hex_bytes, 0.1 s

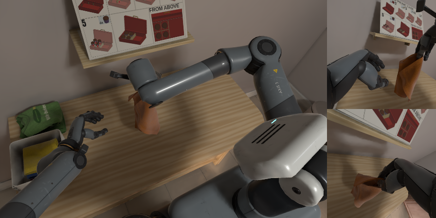R -1 637 529, 0 100 -3, 31 3 95, 0, tips 18 45 121, 25 59 125, 6 56 124, -13 50 121. L -157 687 409, 63 58 51, 46 24 -85, 35, tips 16 -21 124, 26 -72 125, 6 -72 125, -15 -73 121. Base. Camera 1757, 8 81 58, 100 -10 0

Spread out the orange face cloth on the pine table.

8187FB7FE81A806896FFF8008008008008008008008008008008008008397E481D85280F810A657FF7F1800800800800800800800800800800800800800
